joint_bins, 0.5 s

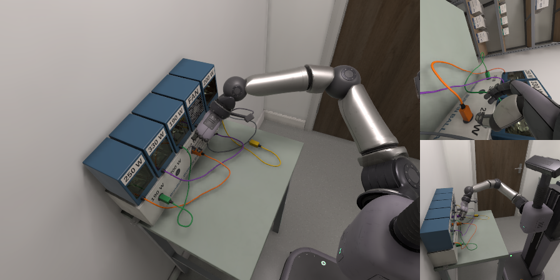R joints 126 49 63 88 -39 -46 -74, 573 -92 976, 47 12 -87, 1 99 14, 29, tips 13 19 104, 20 60 105, 5 60 105, -8 34 54. Torso joints 623. Base. Camera 248 286 1579, 39 -51 -77, -87 -47 -13

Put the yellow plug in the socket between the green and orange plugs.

152 161 115 173 114 132 145 91 128 128 128 128 128 128 128 128 128 128 128 128 128 128 128 128
